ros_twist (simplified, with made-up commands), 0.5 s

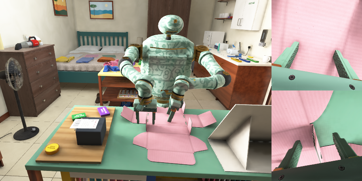R 646 -118 849, -8 5 -100, 0 -100 -5, 68. L 520 12 817, 0 -24 -97, -100 1 0, 76. Base. Camera 1405 -90 1325, -92 -10 -37, -11 99 1

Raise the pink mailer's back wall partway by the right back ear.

right_twist: {linear: {x: 0.000, y: 0.000, z: -0.001}, angular: {x: 0.00, y: 0.00, z: 0.00}}
right_gripper: {position: 0.061}
left_twist: {linear: {x: 0.000, y: 0.000, z: 0.000}, angular: {x: 0.00, y: 0.00, z: 0.00}}
left_gripper: {position: 0.077}
cmd_vel: {linear: {x: 0.000, y: 0.000}, angular: {z: 0.000}}
